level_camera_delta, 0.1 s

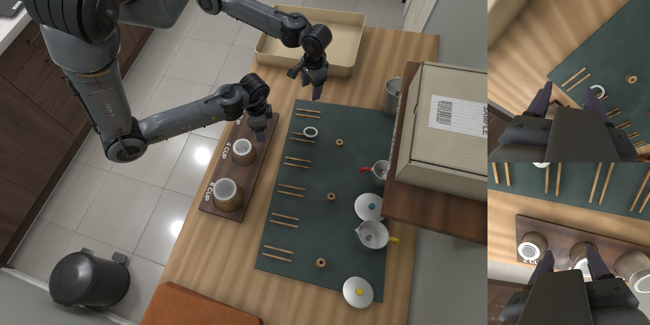R -58 854 544, -1 100 1, 10 1 -100, 62. L 127 856 696, -1 100 -4, 39 -3 -92, 62. Base. Camera 970, -12 89 44, 99 13 0

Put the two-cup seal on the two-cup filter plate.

R507487444499513500500 L498528446497452503500 B500500500
